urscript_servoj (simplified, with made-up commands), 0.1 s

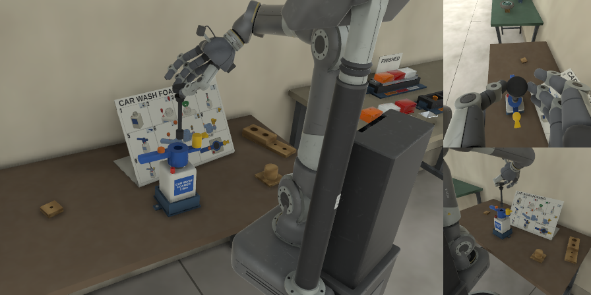R joints 24 -7 -2 112 20 97 -41, 491 25 406, 32 69 -65, 91 -43 0, 37, tips 0 -31 176, 30 42 178, 0 29 179, -30 43 178. Torso joints 630. Base. Camera -362 815 911, 56 -64 -52, -73 -69 6
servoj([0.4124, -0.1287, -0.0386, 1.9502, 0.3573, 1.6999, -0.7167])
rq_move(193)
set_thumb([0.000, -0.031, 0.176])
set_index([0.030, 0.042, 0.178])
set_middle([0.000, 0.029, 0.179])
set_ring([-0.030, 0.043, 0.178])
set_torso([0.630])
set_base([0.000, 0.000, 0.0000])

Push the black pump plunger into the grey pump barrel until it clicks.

servoj([0.4076, -0.1270, -0.0345, 1.9916, 0.3862, 1.6608, -0.7309])
rq_move(218)
set_thumb([0.000, -0.020, 0.173])
set_middle([0.000, 0.011, 0.173])
set_base([0.000, 0.000, 0.0001])
